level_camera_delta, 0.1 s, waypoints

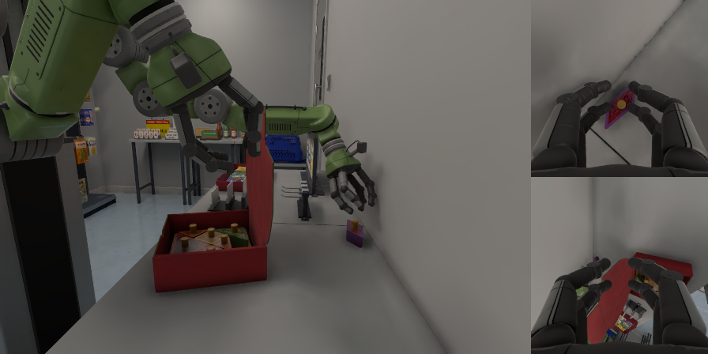R -39 54 384, 44 85 29, -85 50 -17, 24, tips 18 -20 146, 18 20 147, -18 20 147, -18 -20 146. L 240 230 690, 33 80 -50, -83 0 -55, 23, tips 18 20 146, 18 -20 147, -18 -20 146, -18 20 146. Base. Camera 1083, 0 23 97, 100 -1 0

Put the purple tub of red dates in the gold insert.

R500500500500500500501t500500500i500500499m500500501r500500500 L500505495502497502501t500500500i500500500m500499500r500501500 B500500500
